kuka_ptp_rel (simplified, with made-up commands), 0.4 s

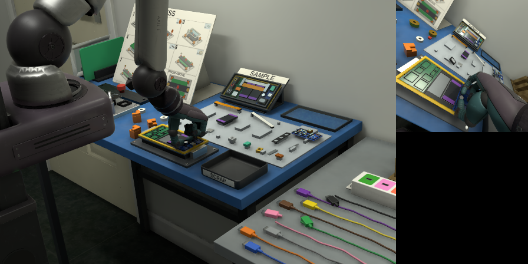R joints 1 54 2 135 -6 -45 0, 395 39 22, -3 4 -100, 99 10 -2, 5, tips 18 32 106, 19 59 108, 7 45 64, -10 42 58, -22 41 52. Torso joints 761. Base. Camera -308 -952 617, 54 73 -42, 78 -63 -8

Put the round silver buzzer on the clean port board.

PTP_REL {A1 1.68, A2 -1.59, A3 1.75, A4 -1.50, A5 -1.98, A6 3.24, A7 2.08}
GRIP(5.0)
SET_thumb({thumb_x 0.0, thumb_y 1.8, thumb_z -0.1})
SET_index({index_x -0.9, index_y 1.6, index_z -0.1})
SET_middle({middle_x 0.0, middle_y -0.7, middle_z 6.9})
SET_ring({ring_x 0.2, ring_y -1.4, ring_z 5.9})
SET_little({little_x 0.6, little_y -1.3, little_z 5.1})
